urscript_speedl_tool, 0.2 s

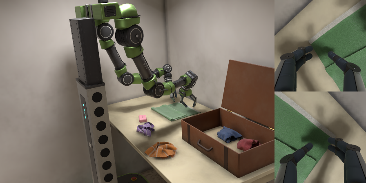R 319 754 1875, 27 95 15, 91 -20 -37, 40, tips 0 -29 146, 12 28 147, -12 28 147. L 227 753 2052, 28 95 14, -22 21 -95, 40, tips 0 29 146, 12 -28 147, -12 -28 147. Base. Camera 815, -3 31 95, 100 9 0

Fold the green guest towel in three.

speedl(in_tool([0.002, 0.017, 0.022, 0.14, -0.14, -0.09]), a=5) # right
rq_move(180) # right
set_thumb([0.000, 0.011, 0.000]) # right
set_index([0.000, -0.012, -0.001]) # right
set_middle([0.000, -0.009, -0.002]) # right
speedl(in_tool([0.014, -0.009, 0.023, -0.13, -0.17, 0.10]), a=5) # left
rq_move(180) # left
set_thumb([0.000, -0.011, -0.005]) # left
set_index([0.000, 0.012, -0.005]) # left
set_middle([0.000, 0.010, -0.007]) # left
set_base([0.000, 0.000, 0.00])
